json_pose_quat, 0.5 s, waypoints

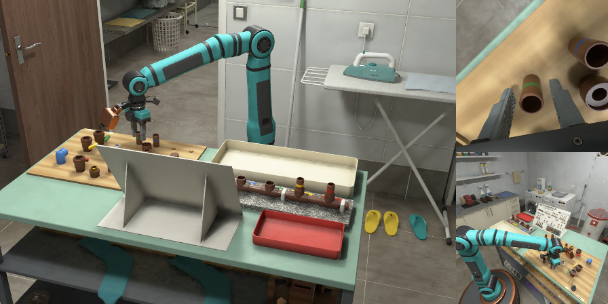R 620 -153 906, 0 0 -100, -5 100 0, 43. Base. Camera 1664 1472 1811, -61 -65 -46, -73 68 2
{"arm": {"position": [0.620, -0.153, 0.906], "rotation": [0.001, 0.026, -1.000, 0.001], "gripper": 0.043}, "base": [0.000, 0.000, 0.000]}

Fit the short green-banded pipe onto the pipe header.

{"arm": {"position": [0.621, -0.153, 0.914], "rotation": [-0.003, 0.026, -1.000, 0.002], "gripper": 0.000}, "base": [0.000, 0.000, -0.001]}
